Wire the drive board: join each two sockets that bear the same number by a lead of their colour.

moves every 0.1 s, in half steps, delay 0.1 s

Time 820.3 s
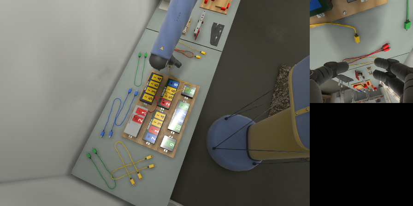C571 R514753413521581555424479561053t500461663i515536664m485537664e540599418

R501574504i500490499m500490499
R499580506500504500500
R499572506t500502500m500496500
R501558504t500504500i500500499m500500499
R500542500t500506499i500499499m500499499
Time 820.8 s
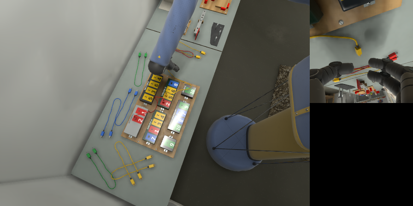C571 R513771414523580555425479563028t500473659i515524660m485524660e538614415

R502530500t500502500i500499500m500499500
R502514500t500500499i500498500m500498500
Rt500498501i500501501m500501501
Rt500499500i500500501m500500501
hold
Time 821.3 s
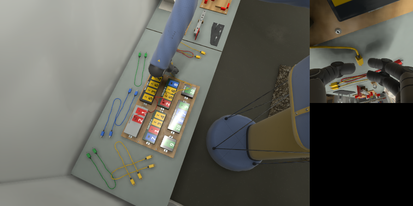C571 R513778415523581554425479563024t500476658i515523660m485523660e538620414

R502500498
R504510499500502502500
R508522500m500500499
R509522502
R506516501498500500500
R504508499
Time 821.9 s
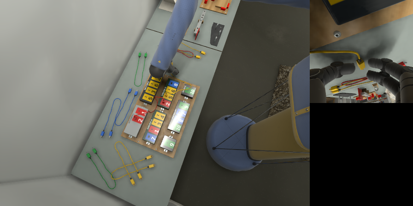C571 R514782415523581554426478564025t500476658i515523661m485523660e538623414

R504504497
R502502498
R502502498
hold
hold
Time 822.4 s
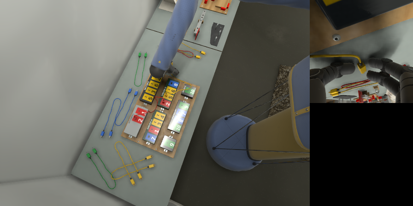C571 R514784415523581554426479564025t500476658i515523661m485523660e538625414

Rt500504500i500495499m500496500
Rt500505500
Ri500494499m500495500
Rt500503500i500495500m500495500
Rt500503500i500495500m500495500
Ri500495500m500495500
